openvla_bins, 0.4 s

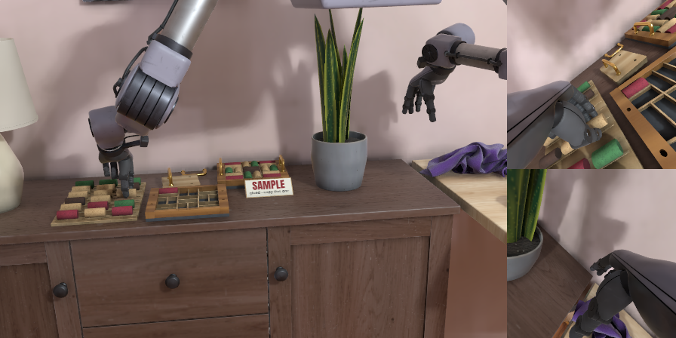R 444 -149 1508, 2 96 29, -28 -27 92, 96, tips 15 -12 123, 26 105 124, 5 106 125, -16 106 122, -40 102 103. L -321 54 1430, 4 96 29, 10 29 -95, 17, tips 15 -30 125, 22 -62 126, 5 -63 125, -11 -40 61, -27 -38 56. Base. Camera 499, -3 -96 -29

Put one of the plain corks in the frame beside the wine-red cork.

128 128 128 128 128 128 255 128 128 128 128 128 128 128 128 128 128 128 128 128 128 128 172 104 123 163 130 116 7 128 128 128 128 128 128 128 128 128 128 127 125 128 127 126 128 128 128
